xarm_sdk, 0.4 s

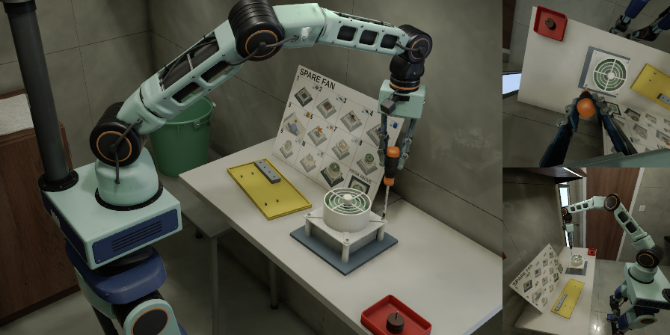R 573 -287 258, -1 0 -100, -54 84 0, 29. Base. Camera -381 -992 955, 51 67 -54, 80 -61 0
arm.set_servo_cartesian([573.5, -287.2, 257.6, 179.8, -0.7, -147.4])
arm.set_gripper_position(176)
base.move(0.0, 0.0, 0.0)

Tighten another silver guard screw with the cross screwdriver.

arm.set_servo_cartesian([572.5, -285.8, 258.2, 179.7, -0.6, -93.3])
arm.set_gripper_position(9)
base.move(-0.2, 0.1, 0.0)
